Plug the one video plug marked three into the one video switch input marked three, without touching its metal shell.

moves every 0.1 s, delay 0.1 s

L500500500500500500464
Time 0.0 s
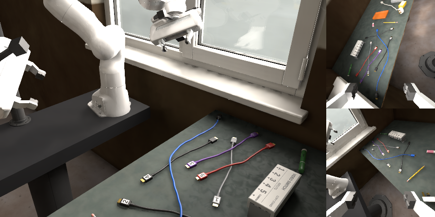C529 R431570398578556528510533406080e281532369 L512574497501565424414540533080e394519550

L501502496500501501500
L503505489501503501500
L507510481503505502500
L508514474503506504500
L511518467504507505500
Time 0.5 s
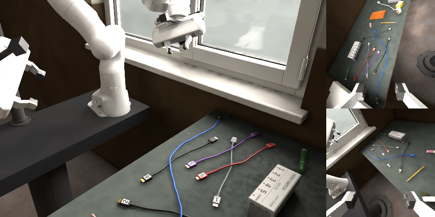C529 R430570398578556528510533406080e281532369 L514577491495567426415537538044e399515550

L513521461504509505500
L514524457504511506500
L514526457505511506500
L513527458505510505500
L512528459504510505500
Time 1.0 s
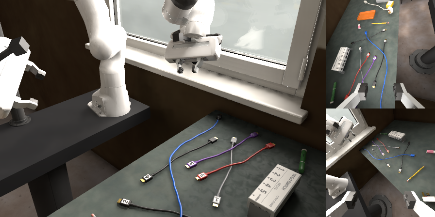C529 R430570398578556528510533406080e281532369 L521591467472572436422522558044e436503543

L513530460503509506500
L512532461503509506500
L510535464503509505500
L509537466503508505500
L507540468503508505500
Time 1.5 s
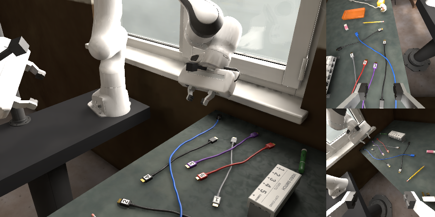C529 R430570398578556528510533406080e281532369 L527609447454571448432509573044e470508535

L504543471503508504500
L501541476502507504500
L500535482502505503500e532524487
L500527488501503502500
L499521492501502501500
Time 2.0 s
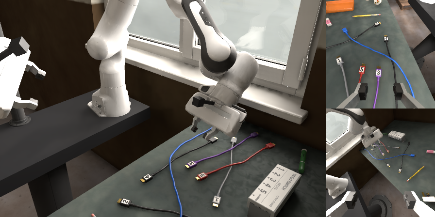C529 R431570398578556528510533406080e281532369 L528628435443570457441501581044e489520527

R500500500 L499515495501501501500
L499509497500501501500
L500504499
hold
hold
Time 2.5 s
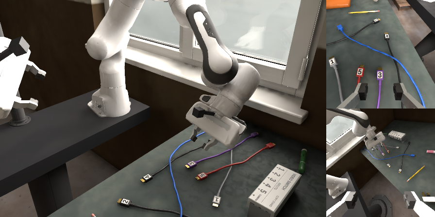C529 R431570398578556528510533406080e281532369 L528633433440569459443500582044e494525524

L500501499
L496508497
L492517494
L489523492500501500500
L490526492
L493523494
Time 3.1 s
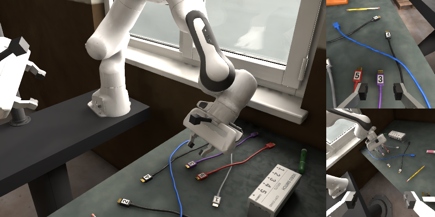C529 R431570398578556528510533406080e281532369 L524641430440569459444500583044e497530521

L496519497
L499513499
L499509500
L500505500
L500503500
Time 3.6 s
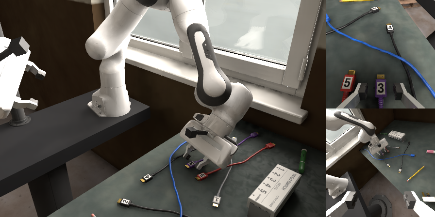C529 R431570398578556528510533406080e281532369 L523649429440569459444500583044e499533519

hold
hold
L500500500500500500460
L500500500500500500460
L500500500500500500460
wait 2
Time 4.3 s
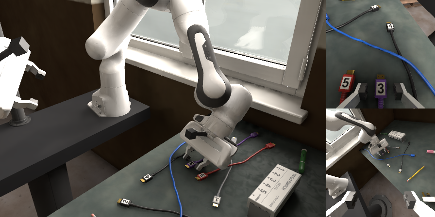C529 R431570398578556528510533406080e281532369 L523650429440569459444500583027e499533519

L500500500500500500473
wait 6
L500495500
L501490501
L503481502
L505472503
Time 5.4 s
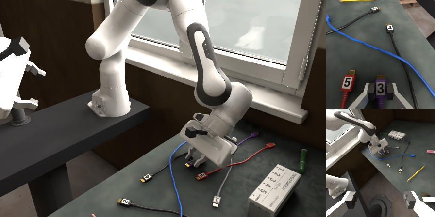C529 R431570398578556528510533406080e281532369 L523648429440569459444500583019e499532519

L508460505
L510452507501499500500
L513448508500498500500
L514448509500498500500
L517450511500496501500
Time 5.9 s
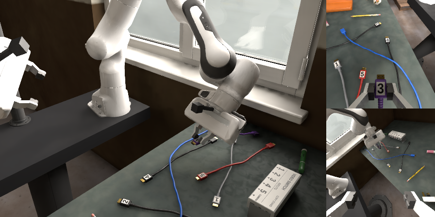C529 R431570398578556528510533406080e281532369 L528623433442570458442500581019e488519527

L519451512500493501500
L521454510500488500500
L521459508500485500500
L517471504499484501500
L513483500499483500500
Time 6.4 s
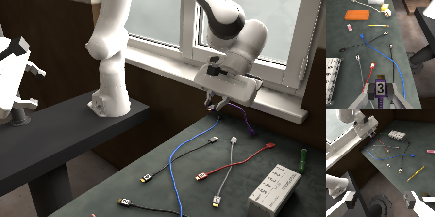C529 R430570398578556528510533406080e281532369 L537600438450570449428500570019e479513532

L509492496500482500500
L507495494500482500500
L506498494500482500500
L506499494500482499500
L506500493500482499500
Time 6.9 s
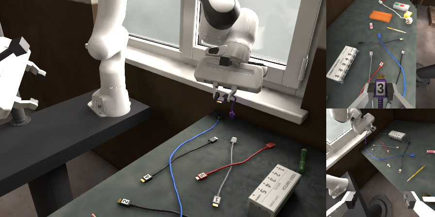C529 R431570398578556528510533406080e281532369 L543595436469569434409499542019e472509534

L506501492500482499500
L505501493500483500500
L505500493500483500500
L506500493501482499500
L506500493501482499500
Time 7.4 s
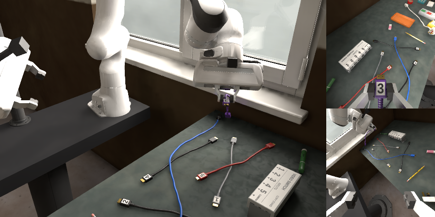C529 R431570398578556528510533406080e281532369 L546595432492569428400499509019e467508532

L505501492501482499500
L506504493501482500500
L506508491501483500500
L508513489502482500500
L510522485502482500500
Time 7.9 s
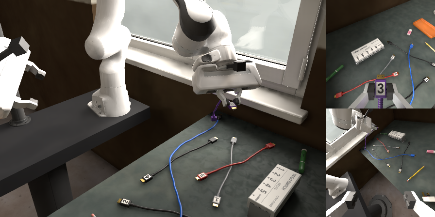C529 R430570398578556528510533406080e281532369 L550596429517570430403499475019e468509529

L511531482502483500500e527520476
L513541480502483500500e530527469
L513546478501484500500e529534462
L512550478500486499500e540544468
L511551482500487499500
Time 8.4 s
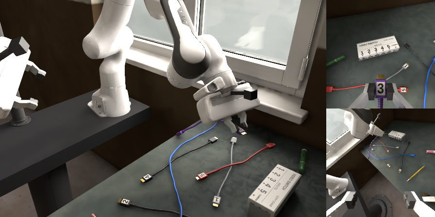C529 R430570398578556528510533406080e281532369 L557616418539572443418500443019e485525511

L510546487498488499500
L508537488497490498500
L507529490497493498500
L504524492498495498500
L503516496499496498500e504517491
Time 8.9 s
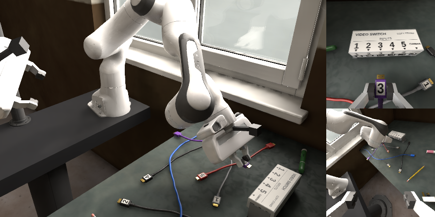C529 R431570398578556528510533406080e281532369 L561637412551570450430499429019e500546505

L502510497e499508492
L500505499e498502496
Le499501499
L500500500
hold
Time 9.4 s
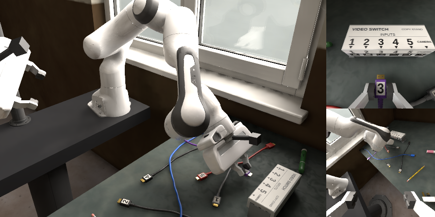C529 R431570398578556528510533406080e281532369 L561641411553569451432500427019e500549502

L501500500
L504500497499499500500
L507500493499499499500
L510500490
L511499488
